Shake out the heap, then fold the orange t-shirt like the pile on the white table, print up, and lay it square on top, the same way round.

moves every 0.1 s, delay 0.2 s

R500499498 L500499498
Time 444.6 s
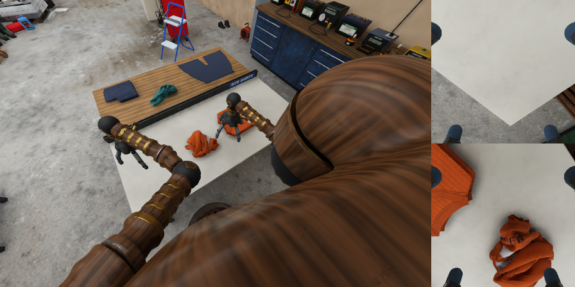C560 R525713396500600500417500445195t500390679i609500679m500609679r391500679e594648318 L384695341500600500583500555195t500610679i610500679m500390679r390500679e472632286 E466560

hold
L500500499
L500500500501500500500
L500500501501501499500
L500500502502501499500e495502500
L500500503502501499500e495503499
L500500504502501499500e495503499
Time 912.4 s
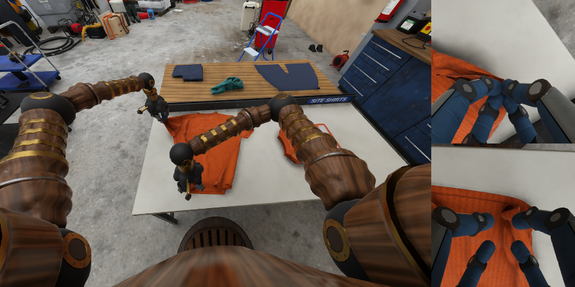C555 R469677309500600500422500563040t500470679i529500679m500530679r470500679e561594351 L409676421500600500401500489000t500509679i512496679m499489682r487496680e376572326 E495555

R495513495
R497513497
R500515498e500506498
R501516499e501506498
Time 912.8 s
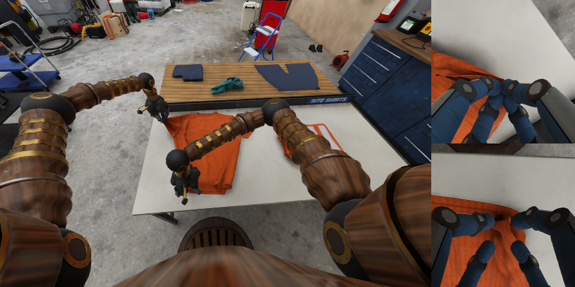C555 R466683307501600500422500563040t500470679i529500679m500530679r470500679e558598350 L410676421500600500401500489000t500509679i512496679m499489682r487496680e377572327 E495555

R501515499e502507498
R501512499
R501506499
hold
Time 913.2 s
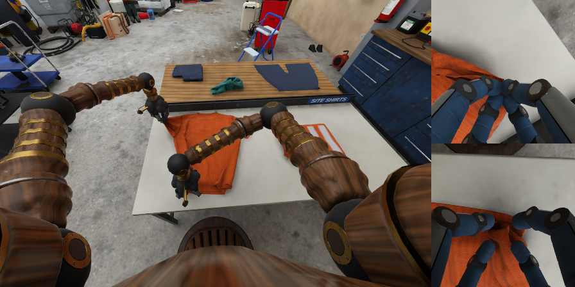C555 R466690307501600500422500563040t500470679i529500679m500530679r470500679e558601349 L410676421500600500401500489000t500509679i512496679m499489682r487496680e377572326 E495555

R501499499
Rt500503500i497500500m500498500r502500500
Rt500505500i495500500m500495500r504500500
Rt500505500i495500500r505500500
Rt500505500i495500500m500495500r505500500
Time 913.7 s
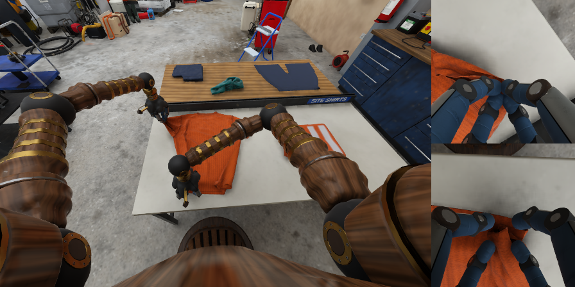C555 R466691307500600500422500563037t500472679i528500679m500529679r471500679e558601349 L410676421500600500401500489000t500509679i512496679m499489682r487496680e376572327 E495555

Rt500505500i495500500m500495500r505500500
Rt500505500i495500500m500495500r505500500
Rt500505500i495500500m500495500r505500500
Rt500505500i494500500m500495500r505500500
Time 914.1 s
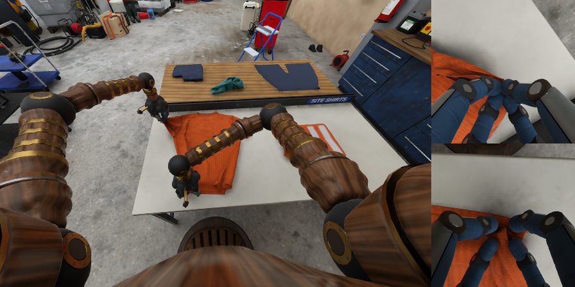C555 R466691307500600500422500563024t500479679i522500679m500523679r477500679e558601349 L410676421500600500401500489000t500509679i512496679m499489682r487496680e377572327 E495555

Rt500506500i494500500m500494500r505500500
Rt500506500i494500500m500494500r506500500
Rt500506500i494500500m500494500r506500500
Rt500506499i494500499m500494499r506500499
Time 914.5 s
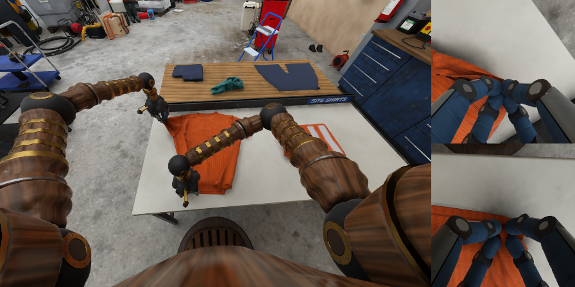C555 R466691307500600500422500563012t500486679i516500679m500517679r483500679e558601349 L410676421500600500401500489000t500509679i512496679m499489682r487496680e377572327 E495555

Rt500506499i493500499m500493499r507500499
Rt500507499i492500500m500493499r507500499
Rt500507500i491499501m500491500r508501499
Rt500508499i489499498m500489499r510501500
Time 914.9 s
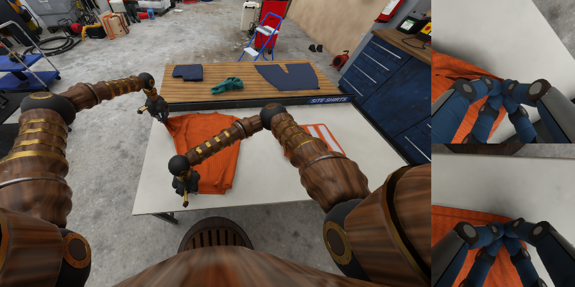C555 R466691307500600500422500563004t500490680i512501681m500513681r487499681e558601349 L410676421500600500401500489000t500509679i512496679m499489682r487496680e377572327 E495555

Rm500488497r512500498
Rt500514493i482499491m500482491r516500490
Rt500527485i464500478m500465478r533500475
Rt500538475i448500462m500451462r546500460
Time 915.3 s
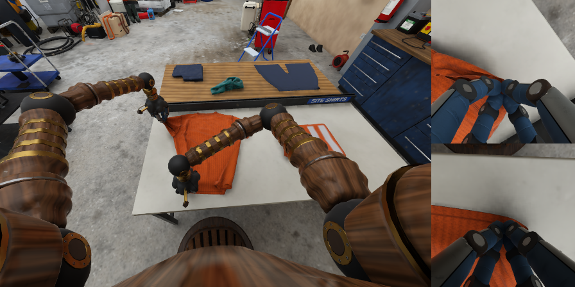C555 R466691307500600500422500563001t500490683i511500684m500510684r489500684e558601349 L410676421500600500401500489000t500509679i512496679m499489682r487496680e377572327 E495555

Rt500539473i445499457m501448458r549500457
Rr549499458
hold
hold
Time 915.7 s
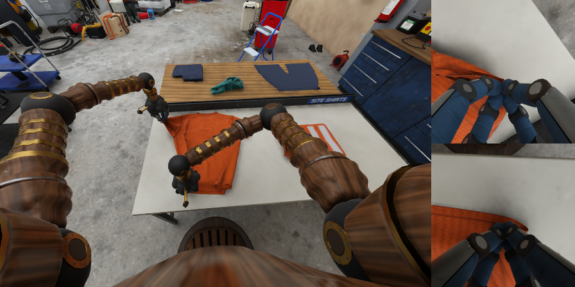C555 R466691307500600500422500563000t500493682i509501684m499509683r489501682e558601349 L410676421500600500401500489000t500509679i512496679m499489682r487496680e377572327 E495555

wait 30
R500499499 L501498499
R497496498 L504494499500500501500
R493493497 L509489499501500502500
R487488497 L515484500501500503500
R483485497 L519480501501500503500e511487507
R484485496 L522478502502500502500e513484510
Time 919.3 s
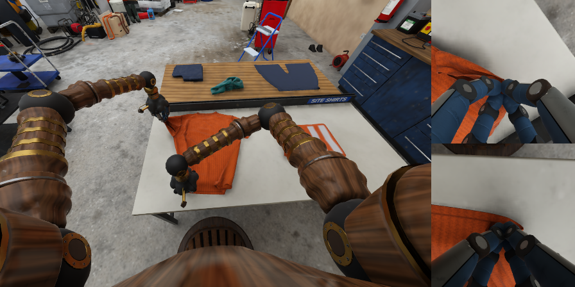C555 R462688306500600500422500563000t500493682i509501684m499509683r489501682e555600349 L413672421497600501401498489000t500509679i512496679m499489682r487496680e377569327 E495555

R486487496500500501500 L524478501501500502500e513488508
R489489497500500503500 L527481501501501503500e517492511
R493490498499500505500t500502498i496499497m500497496r504500497 L530484501501501503500e519492511
R496492498499500506500t500500497i497500496 L534485500501500503500e522494513
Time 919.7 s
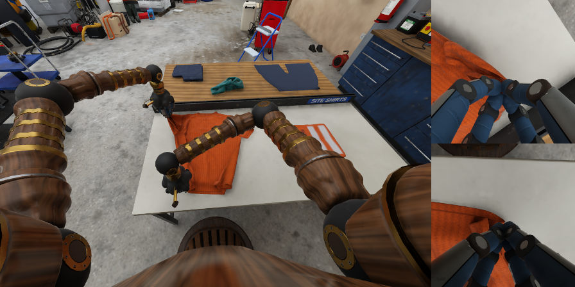C555 R456683305499600500422499563000t500493682i509501684m499509683r489501682e549598349 L423664422494600503401494489000t500509679i512496679m499489682r487496680e382562330 E495555

R496492498500500507500i497500496m499497496r504500497 L537485500501500504500e524494512
R497494497500500507500i496500496 L541486499501500504500e529493514
R498495498499500506500t500504497i493500495m499493496r508500496 L540487499501500503500
Ri492500495m499492495r508500495 L526492499
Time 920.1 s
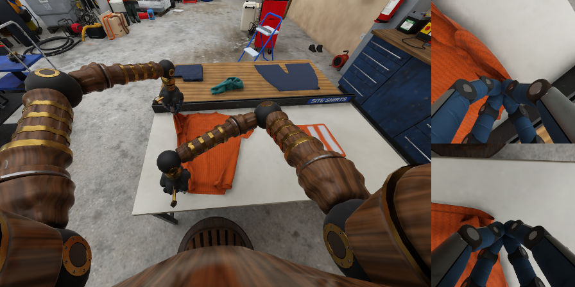C555 R453679304490599499423492563002t500490681i512501682m499512682r487501682e553599349 L438657423489599505401489489000t500509679i512496679m499489682r487496680e391557335 E495555

R500499499t500505497r509500495 L509497499
R500499499t500505497i491500495m499491495r509500495
Rt500505497
Rm500492495r509501495
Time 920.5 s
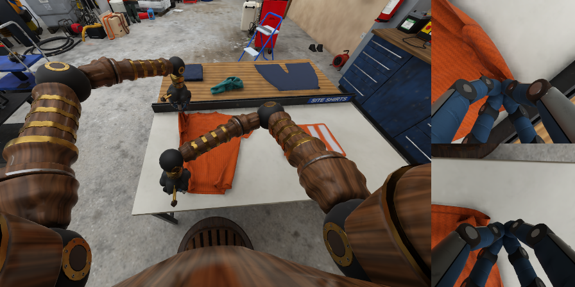C555 R452678304487599498423491563001t500491680i512501681m499511681r488501681e555600349 L444655423487599505401488489000t500509679i512496679m499489682r487496680e395556337 E495555

hold
R503500499
R503501499 L502498499
Rt500504497i492500495r508501496 L502499499
